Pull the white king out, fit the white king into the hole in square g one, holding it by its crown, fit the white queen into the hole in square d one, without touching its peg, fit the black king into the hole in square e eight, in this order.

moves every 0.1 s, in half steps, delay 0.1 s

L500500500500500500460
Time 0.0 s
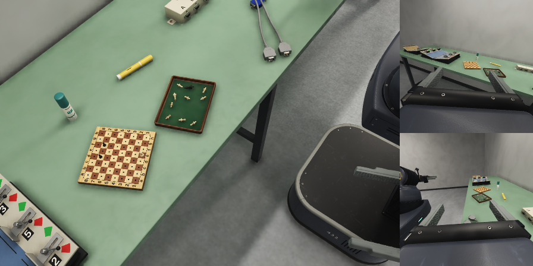C558 R567636467446507416416502555110e644570500 L551634296405507529529499596110e665586308

L498490502500500496460
L492476506497500490460
L479456517495498480500
L462436530492498472460
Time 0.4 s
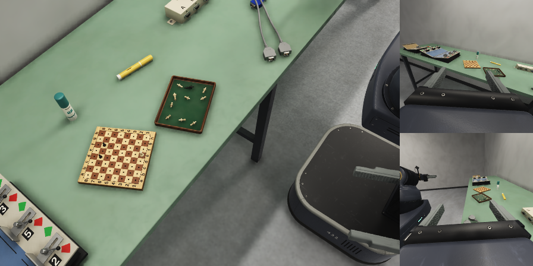C558 R567636467446507416416502555110e643570500 L548627298406518528528498596074e661576312

L443434544490498467460
L427444555490496467460
R502498500 L414460564492496470466
R502498500 L406478568494498474500
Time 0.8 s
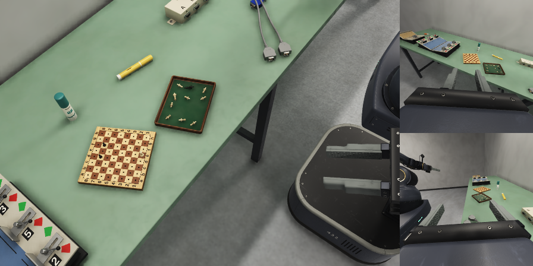C558 R567636467446507416416502555110e644570500 L531616311413543524526498597022e643551327

L400494568495498478500
L402506562495496482500
L399518558495498482500
L399528556495498484500
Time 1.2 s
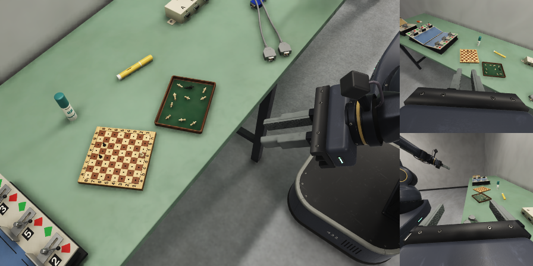C558 R567636467445507416416502555110e644570500 L511618323419555521524498597022e621542329

L401538554495498486500
L403546550495498488500
L407552544495498488500
L408558540495498490500
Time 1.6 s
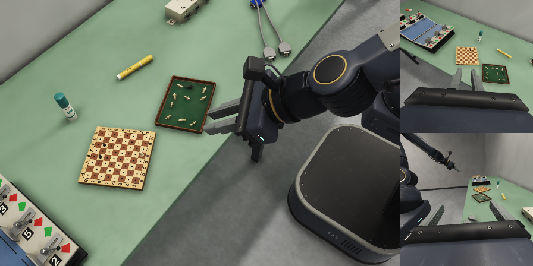C558 R567636467445507416416502555110e644570500 L490629334426565518522498597022e592541333

L412564538495498490500
L414572533495498490500
L416578531498498492500
L420584527498498494500
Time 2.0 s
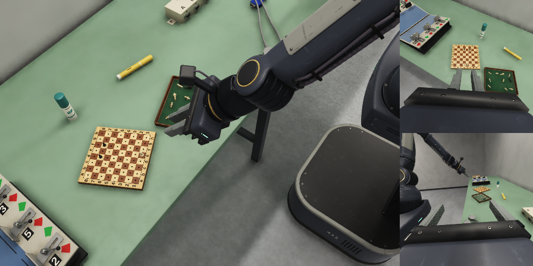C558 R567636467445507416416502555110e644569500 L471646342431571516521499598022e565548344

L429584522496500494500
L443578518496500496500
L453574515498500498500
L466564508498498498500
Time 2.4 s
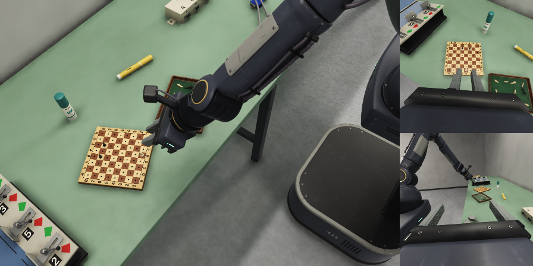C558 R567636467445507416416502555110e644569500 L457666347435575514520500598022e546561350

L474554506e457546519
L482544503500500500500e465540516
L488532503
L492520501
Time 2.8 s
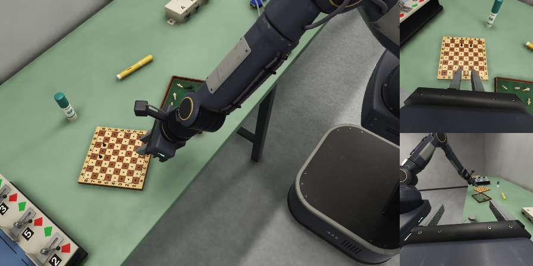C558 R567636467446507416416502555110e644569500 L453676348435575514520500598022e538569353

L496510500
L500502500
hold
hold
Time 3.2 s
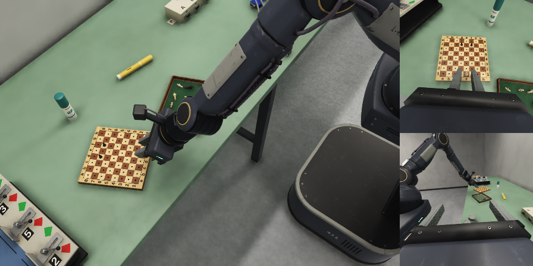C558 R567636467446507416416502555110e644569500 L452677348435575513520500598022e537571353

hold
hold
hold
L504496500
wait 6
L498504502498500500497
L494512504498500500496
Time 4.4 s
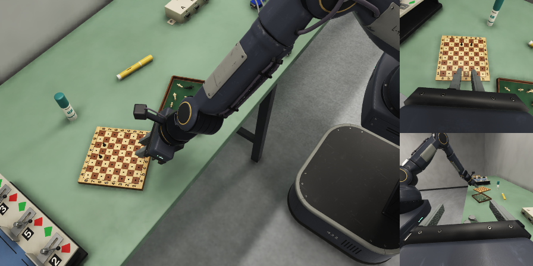C558 R567636467446507416416502555110e644569500 L453677348435575513520500598022e537571353

L494516502
L498516500500500500500
L500514500500500500497
L502512500
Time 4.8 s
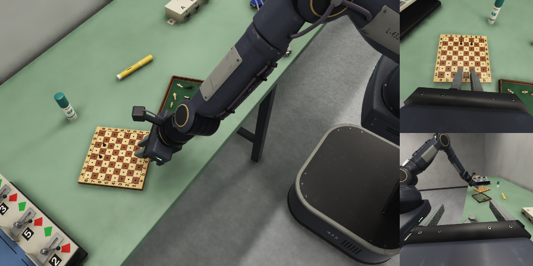C558 R567636467446507416416502555110e644569500 L451681349436575513520500598015e535574354

L502508500
L502504500
L502502500
hold
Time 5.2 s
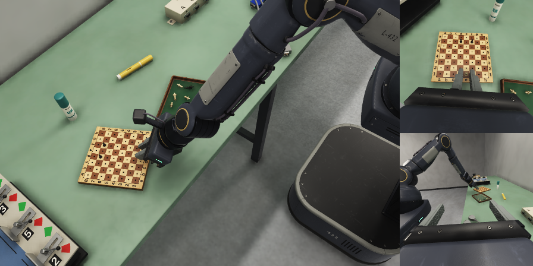C558 R567636467446507416416502555110e644569500 L451683349435575513520501598015e534575354

L502498500500500500497
L502496500500500500496
hold
hold
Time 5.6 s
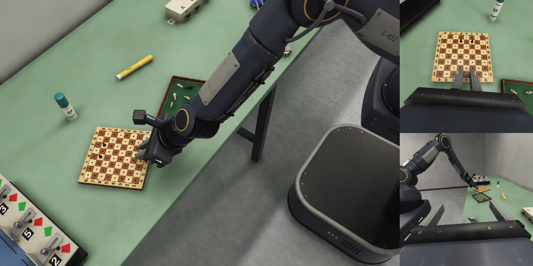C558 R567636467446507416416502555110e644569500 L451683349436575513520501598015e534575354

hold
L502498502500500500497
hold
L502498500500500500497
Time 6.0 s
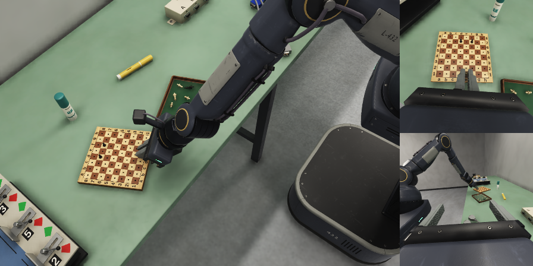C558 R567636467446507416416502555110e644569500 L451683349436575513520501598006e534575354

hold
hold
hold
L502496500502500498500
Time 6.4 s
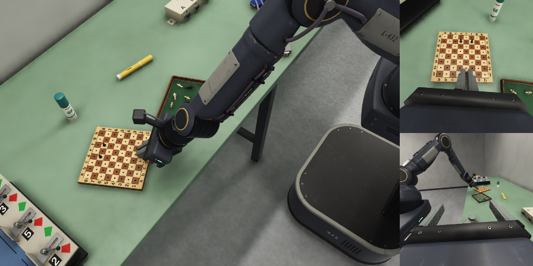C558 R567636467446507416416502555110e644569500 L451683349436576513520500598005e534575354

L502494500
L502492498
L502492500500500500500
L502492500
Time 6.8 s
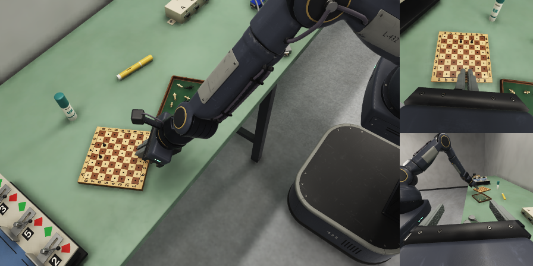C558 R567636467446507416416502555110e644569500 L451682349437576513520500598005e534575353

L502492500
L502492500
L502492500
hold
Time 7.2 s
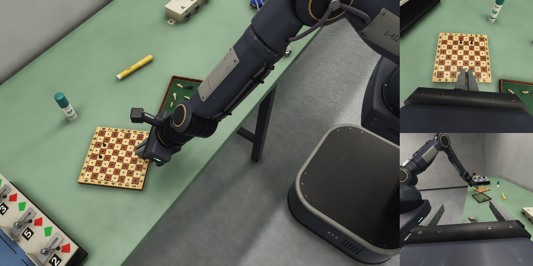C558 R567636467446507416416502555110e644569500 L451680349437576513520500598005e535574353

hold
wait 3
L505494514
L508490528
L508492536500500502500
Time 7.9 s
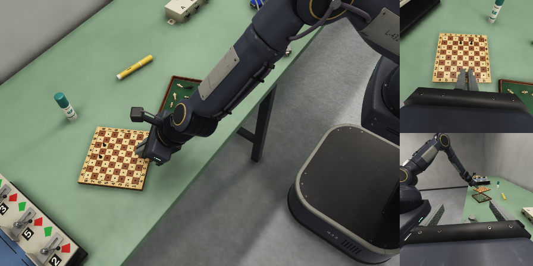C558 R567636467446507416416502555110e644569500 L452679352437576513520500598005e536573354

L508498532
L505504524500500502500
L505506514
L504504506
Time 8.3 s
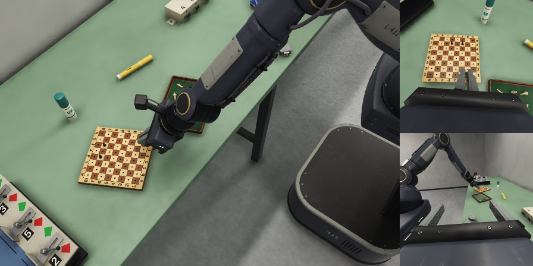C558 R567636467446507416416502555110e644569500 L452680357436575513520500598005e536573358

L502504500
L502506500
L502504500
L502502500
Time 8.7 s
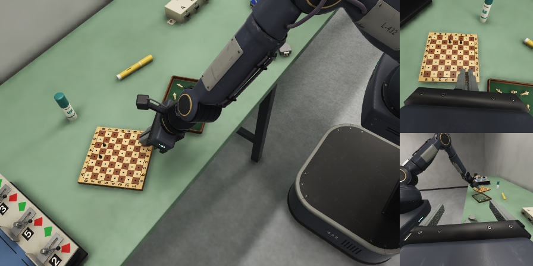C558 R567636467446507416416502555110e644569500 L453681357436575513520500598005e535573359

hold
hold
hold
L502502500500500500509
L502504500
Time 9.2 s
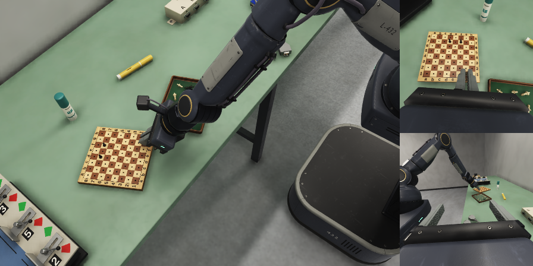C558 R567636467446507416416502555110e644569500 L453682357436575513520500598005e535574359

L502506500
L502504500
hold
L504502500
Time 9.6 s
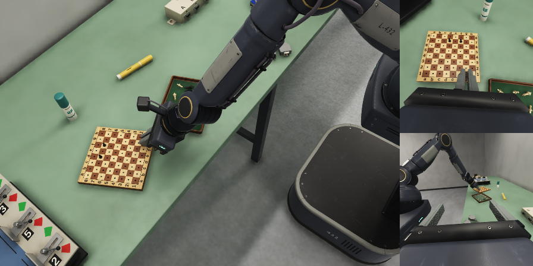C558 R567636467446507416416502555110e644569500 L452683357435575513520500598006e535574359

hold
hold
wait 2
L504500500500500500510
L504498500500500500507
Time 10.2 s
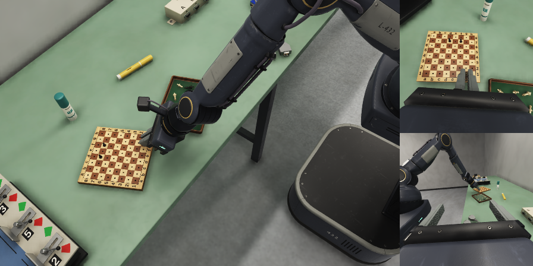C558 R567636467446507416416502555110e644569500 L453683357435575513520500598006e535574360

hold
hold
hold
hold
